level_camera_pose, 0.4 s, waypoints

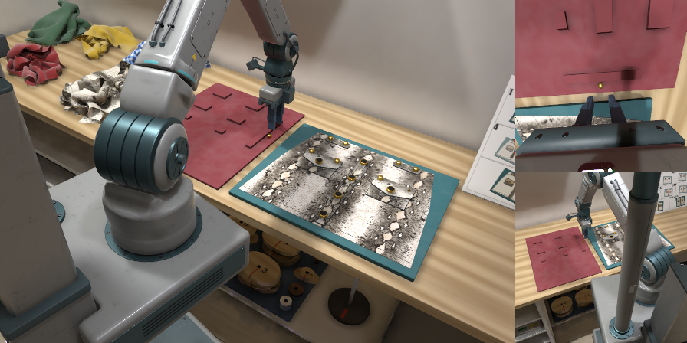R 72 646 1033, 0 100 0, 55 0 84, 27. Base. Camera 712, 2 62 78, 100 -4 0
R518662508500600500555500584027 B500500500

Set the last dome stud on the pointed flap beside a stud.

R516662509500600501555500584027
